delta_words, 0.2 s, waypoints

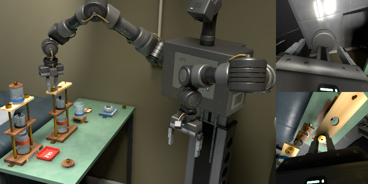R -407 559 1415, 0 100 0, 86 0 51, 24. L 196 620 1001, 0 100 0, -74 0 68, 110. Base. Camera 853, 1 37 93, 100 -3 0

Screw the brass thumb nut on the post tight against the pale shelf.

R up 1 ccw 1 close 24 L right 0 B500500500
